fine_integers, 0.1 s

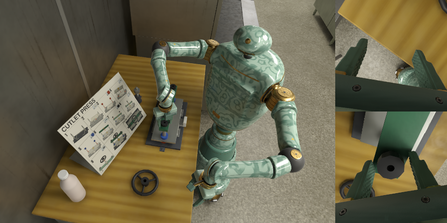R 474 -70 1123, 0 0 -100, -98 22 0, 53. L 589 309 1111, 31 -11 -94, -34 -94 0, 69. Base. Camera 897 514 2051, -39 -52 -76, -82 57 3
47434,-7006,112312,-19637,24503,-13,5261,58945,30944,111065,29964,-5288,5127,6915,0,0,0

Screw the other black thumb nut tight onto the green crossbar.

47463,-7004,112342,-19365,24715,-7,5261,60006,28365,109022,30800,-1877,4691,7715,10,-5,6
